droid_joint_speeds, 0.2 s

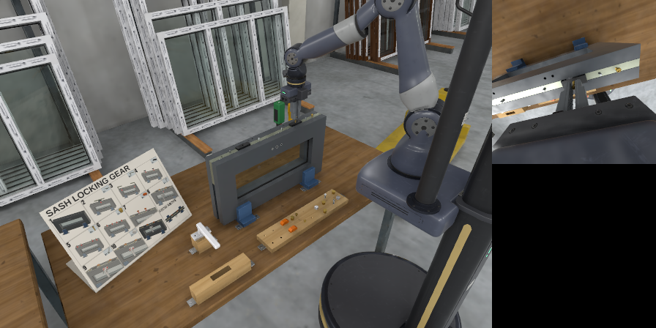R joints -22 29 89 0 62 22, 460 162 1067, -1 0 -100, 0 -100 0, 8. Torso joints 588. Base. Camera -336 953 1629, 67 -47 -57, -60 -80 -6

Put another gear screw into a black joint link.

[0.00, 0.06, 0.02, 0.00, -0.08, 0.00, 1.00, 0.000, 0.000, 0.000, 0.00]
